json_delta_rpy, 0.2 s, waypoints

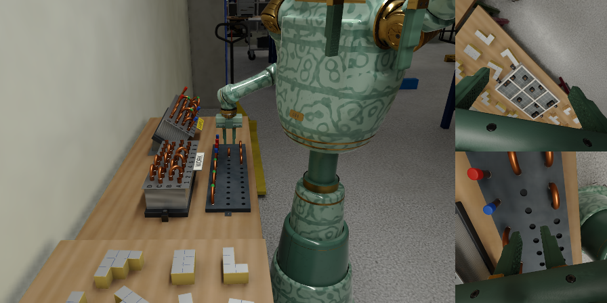R 116 -430 115, 0 0 -100, -84 55 0, 27. L 414 414 636, 0 0 -100, -1 100 0, 110. Base. Camera 848 739 727, -47 -77 -43, -85 53 -2

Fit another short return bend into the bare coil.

{"right": {"position": {"x": -53.0, "y": 9.7, "z": -50.0}, "rotation": {"roll": 0.8, "pitch": 0.5, "yaw": 0.0}}, "left": {"position": {"x": 0.0, "y": 0.0, "z": -0.4}, "rotation": {"roll": 0.0, "pitch": 0.2, "yaw": -0.5}}, "base": {"forward": 0.2, "left": 0.3, "turn_left": 0.0}}
